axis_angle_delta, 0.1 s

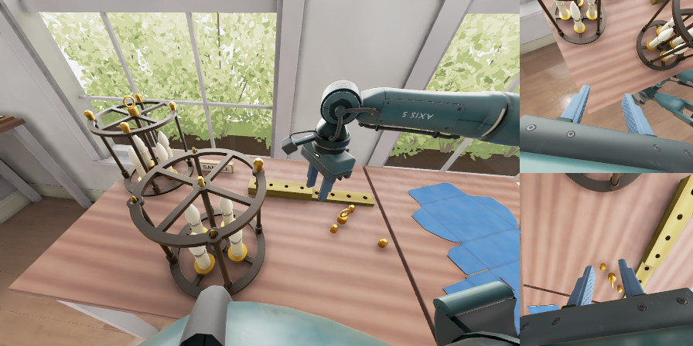R 401 -219 184, -1 0 -100, 98 19 -1, 38. L 452 432 355, 25 -35 -90, -82 -57 0, 51. Base. Camera 112 -18 517, 74 -16 -66, -21 -98 0

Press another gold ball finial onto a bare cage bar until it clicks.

right position: -0.6 -3.1 -3.9; rotation: -0.96 0.28 -0.10 0.1
left position: 0.0 0.0 0.0
base: 0.0 0.0 0.0
